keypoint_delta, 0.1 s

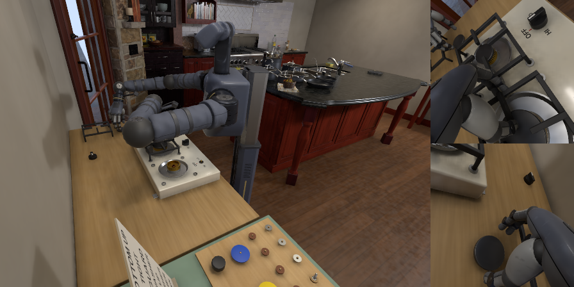R -540 603 1219, 0 100 0, 1 0 -100, 72, tips 15 3 124, 24 90 125, 6 90 125, -10 41 66, -21 39 60. L -267 547 980, 10 99 -14, 50 -17 -85, 47, tips 16 -16 125, 24 -77 125, 7 -77 125, -10 -43 56, -22 -42 51. Base. Camera 645, 3 50 87, 100 -5 0

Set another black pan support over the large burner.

R501503500499500504499500495t500500500i500500500m500500500l500500500 L500499501493502511508497486t503462489i497520496m499519494r500500500l500500500 B500500500
